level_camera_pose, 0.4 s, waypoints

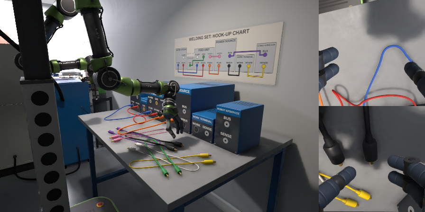R 87 356 919, 30 95 -12, 56 -7 82, 40, tips 0 -29 145, 12 28 146, -12 28 146. L -445 226 1314, 5 100 1, -30 0 95, 84, tips 0 51 145, 12 -50 146, -12 -50 147. Base. Camera 1230, 0 22 97, 100 0 0
R522589480530595488556493582040t500500500i500500500m500500500 L389557579505600501470500595084t500500500i500500500m500500500 B500500500

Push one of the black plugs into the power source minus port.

R523598480528595486555496583029t500509498i500494499m500494499 L389557579505600501470500595085t500501500m500499500
